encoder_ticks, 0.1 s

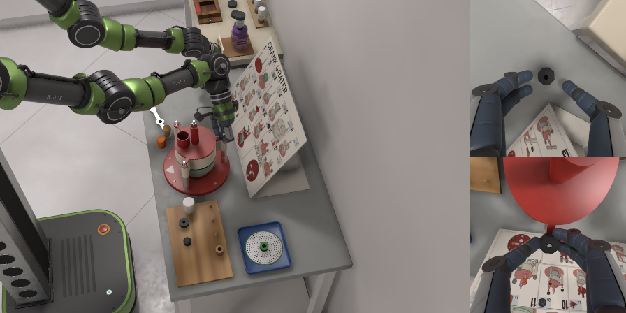R joints -30 39 38 -38 -91 -69, 609 0 154, 0 -1 -100, -22 98 -1, 18, tips 0 -17 144, 12 15 145, -12 20 146. L joints 8 23 46 -25 -33 -142, 626 325 46, 0 0 -100, 87 49 0, 42, tips 0 30 146, 12 -30 147, -12 -29 146. Torso joints 800. Base. Camera 407 -1062 1570, 13 56 -82, 98 -20 2
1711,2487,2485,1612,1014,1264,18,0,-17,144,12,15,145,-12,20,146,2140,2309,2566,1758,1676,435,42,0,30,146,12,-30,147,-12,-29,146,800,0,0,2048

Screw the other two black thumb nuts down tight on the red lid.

1710,2491,2478,1612,1014,1269,4,0,-15,143,12,14,144,-12,18,145,2140,2310,2565,1758,1677,435,43,0,30,146,12,-30,146,-12,-30,146,800,0,0,2048
